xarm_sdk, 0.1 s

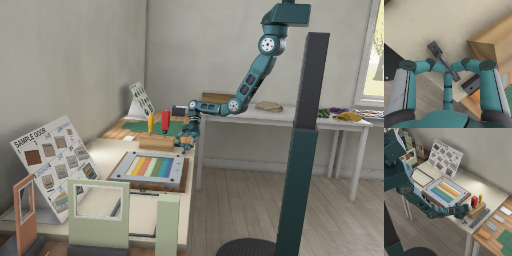R 494 -52 823, 30 6 -95, 63 -76 15, 12, tips 0 -15 136, 13 8 136, -11 7 136. Base. Camera -32 1637 1379, 27 -93 -24, -95 -29 7
arm.set_servo_cartesian([493.9, -52.3, 822.9, 170.8, -15.5, 42.2])
arm.set_gripper_position(72)
arm.move_thumb(0.0, -14.9, 135.8)
arm.move_index(13.4, 7.8, 136.3)
arm.move_middle(-11.5, 6.6, 135.6)
base.move(0.0, 0.0, 0.0)

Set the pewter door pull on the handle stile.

arm.set_servo_cartesian([494.2, -40.1, 839.5, 172.1, -13.5, 40.8])
arm.set_gripper_position(0)
arm.move_thumb(0.0, -13.4, 134.7)
arm.move_index(11.3, 6.4, 134.9)
arm.move_middle(-10.1, 6.3, 134.7)
